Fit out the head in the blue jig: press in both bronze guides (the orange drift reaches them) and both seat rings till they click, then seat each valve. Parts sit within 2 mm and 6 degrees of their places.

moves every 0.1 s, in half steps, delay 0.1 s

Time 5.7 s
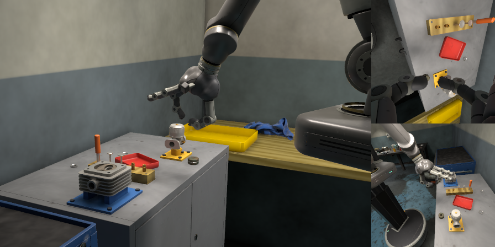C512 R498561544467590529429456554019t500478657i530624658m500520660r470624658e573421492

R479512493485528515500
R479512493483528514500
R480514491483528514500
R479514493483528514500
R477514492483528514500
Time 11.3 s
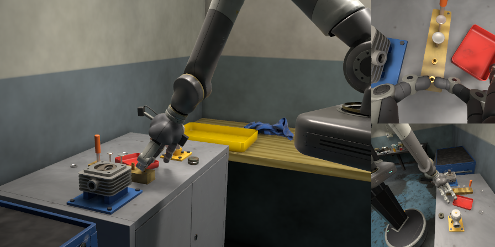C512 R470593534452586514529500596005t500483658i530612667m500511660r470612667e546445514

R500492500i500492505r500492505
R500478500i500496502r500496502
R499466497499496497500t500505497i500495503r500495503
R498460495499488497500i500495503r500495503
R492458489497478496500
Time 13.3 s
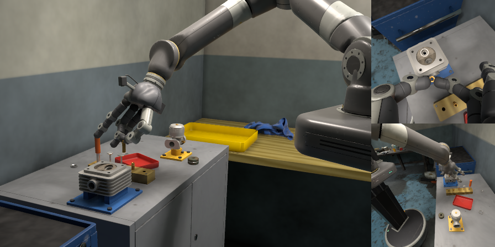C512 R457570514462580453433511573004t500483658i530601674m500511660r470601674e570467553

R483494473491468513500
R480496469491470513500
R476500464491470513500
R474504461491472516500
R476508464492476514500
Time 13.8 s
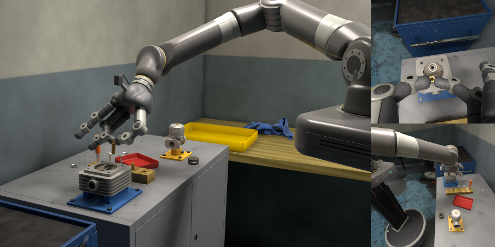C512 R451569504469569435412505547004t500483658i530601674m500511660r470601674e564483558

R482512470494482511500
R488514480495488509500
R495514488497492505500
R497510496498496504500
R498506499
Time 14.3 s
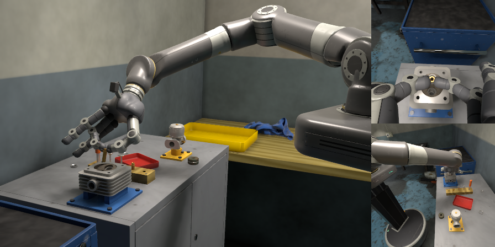C512 R448572500471565430408501539004t500483658i530601674m500511660r470601674e560492558

hold
R501500498500500500500
hold
R500500500
hold
R499508497
R498520495e496520503
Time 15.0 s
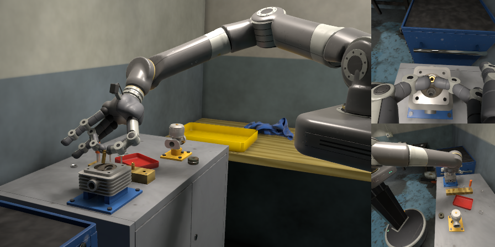C512 R448573499471565430408501539004t500483658i530601674m500511660r470601674e559493558

R497526494
R497524494
R498522495
R498518495
R498516495
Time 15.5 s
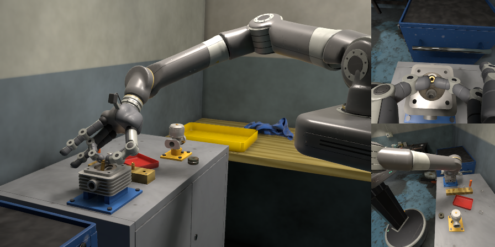C512 R447580497471565430408501539004t500483658i530601674m500511660r470601674e558497558

R498512495
R497508496
R499504497
hold
R500500500
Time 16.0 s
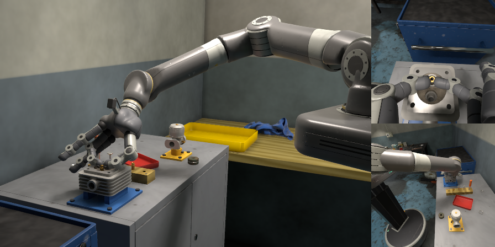C512 R447582497471565430408501539004t500483658i530601674m500511660r470601674e557499558

R500500500
hold
hold
Rt500503498m500496498
Rt500500499m500499500
Rt500498500m500502500
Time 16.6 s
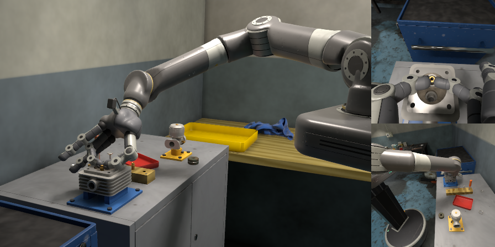C512 R447582497471565430408501539005t500483658i530601674m500511660r470601674e557499558

Rt500497500m500503500
Rt500495500i500502499m500506500r500502499
Rt500498500i500512492r500512492
Ri500518488r500518488
Ri500518487r500518487
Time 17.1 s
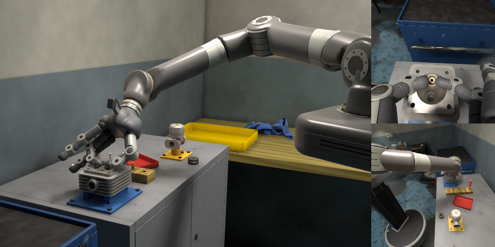C512 R447582497471565430408501539013t500480658i530606671m500516660r470606671e557499558

Ri500513490r500513490
Ri500508493r500508493
hold
hold
R503486504501502498500t500498500i500502499m500503499r500502499
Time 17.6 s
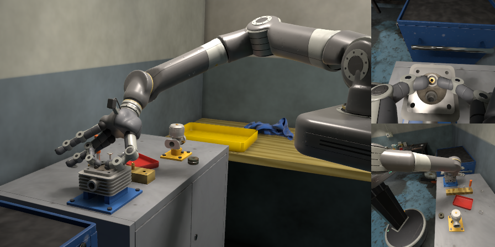C512 R447582497471565430408501539014t500480658i530623658m500517661r470623658e557499558

R505472512503506495500
R509468521504516488500m500503500
R512472529504524484500
R514478533507528483500t500499500
R514484533509528484500
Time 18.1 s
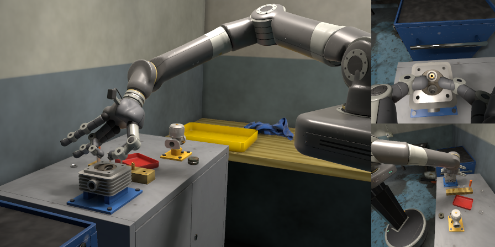C512 R449575502468570437415508552018t500478658i530625657m500520660r470625657e561485557

R512490532509530484500
R510492528509530484500
R510494524508530486500
R510496524508532489500
R509498521508532489500
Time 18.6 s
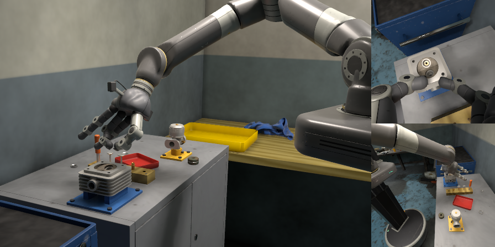C512 R452573510462580453436514575019t500478658i530625657m500520660r470625657e564468551

R509498521508530489500
R508498518510532490500e494446460
R508498518509534491500e491446454
R508500518508532493500
R508500518510532494500
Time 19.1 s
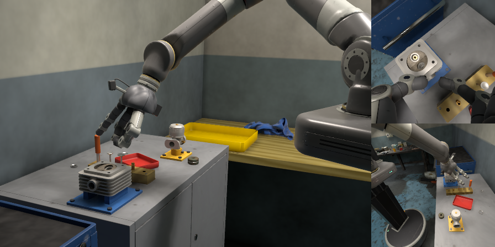C512 R454573517458586472464512592019t500478658i530625657m500520660r470625657e562453539

R507500517510534494500
R507500517509534496500
R508502518508534498500
R507504520510534499500
R507504520509534500500
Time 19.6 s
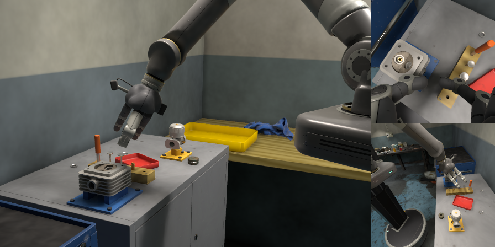C512 R456574523456589493496506600019t500478658i530625657m500520660r470625657e556441520

R507504520508534502500
R510506524508534502500
R510506524506534501500
R509510525505534503500
R510514528507534504500
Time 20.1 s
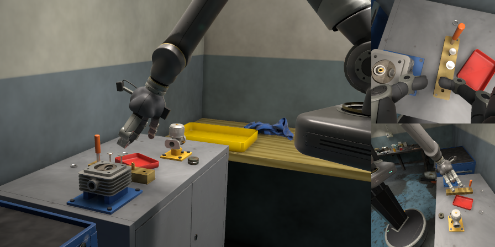C512 R458575529455588513529501596019t500478658i530625657m500520660r470625657e548437501

R512518529506534506500
R512520529505532507500
R510524524504526505500
R508524515504518505500
R502518508503512504500
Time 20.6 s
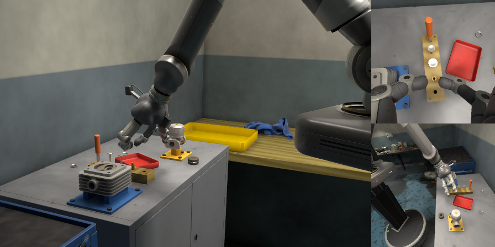C512 R461580537456585529555500584019t500478658i530625657m500520660r470625657e539440486

R501512503502508501500
R501506503502504501500
R503506499
hold
R500500500500502500500
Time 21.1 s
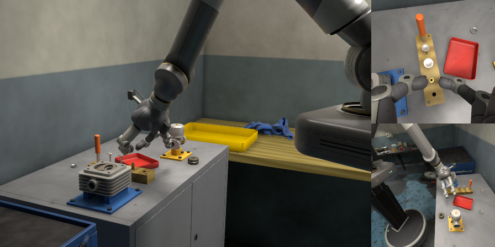C512 R461583538456584532559500581019t500478658i530625657m500520660r470625657e536442484

hold
hold
R500518500
R500536500
R500538500
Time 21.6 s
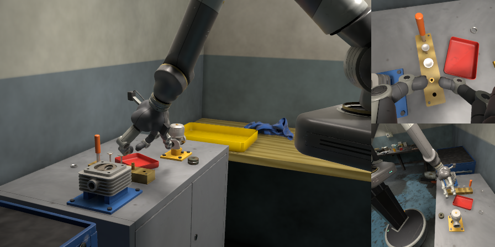C512 R461585538457584532560500580019t500478658i530625657m500520660r470625657e534445484

R500532500
R503524499
R503516499
R500510500
R500506500
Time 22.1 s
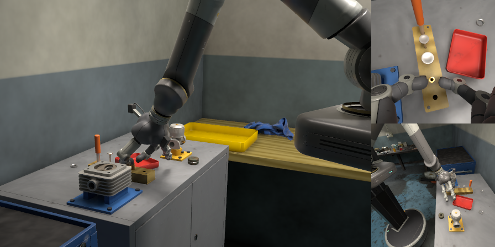C512 R461593538457584532560500580019t500478658i530625657m500520660r470625657e530449485

hold
R500500500
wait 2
Rt500505500m500495500
R500500500
Rt500505500m500495500
Rt500504500m500495500
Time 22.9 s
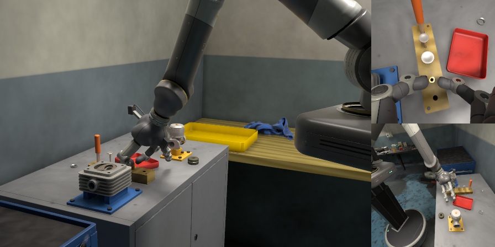C512 R461593538457584532560500580012t500481658i530625657m500516660r470625657e530449485

Rt500503500m500495500
Rt500503500m500495500
Rt500504500m500495500
Rt500500499m500499499
Rt500501498i500498502m500496497r500498502
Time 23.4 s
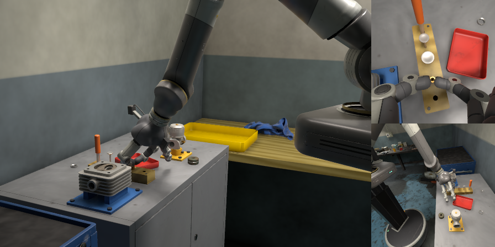C512 R461593538456584532560500580004t500484659i530625657m500512661r470625657e530449485

Rt500503497i500494505m500493495r500494505
Rt500504497i500493506m500492495r500493506
Ri500492506m500493496r500492506
Rt500505497i500492506m500492496r500492506
Ri500492506r500492506
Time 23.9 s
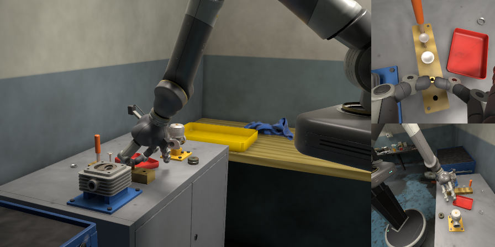C512 R461593538456584532560500580004t500484658i530617663m500511660r470617663e530449485

Ri500492505r500492505
Ri500492505r500492505
Ri500492505r500492505
R500492500i500492505r500492505
R500478500i500492505r500492505
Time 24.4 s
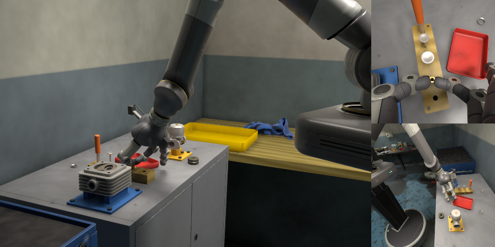C512 R461593538457584532560500580004t500484658i530605671m500511660r470605671e530449485

R499468497501496498500
R498466492503488495500
R495468484503480490500
R490470472502474488500
R488474468501470485500
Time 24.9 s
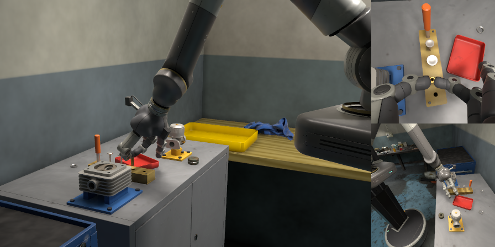C512 R460585535457586529550496586004t500484658i530599675m500511660r470599675e536442485

R488478471501468485500
R490482472502468488500
R491484475501468489500
R492486477499468488500e522494548
R491486479499468488500e522496551
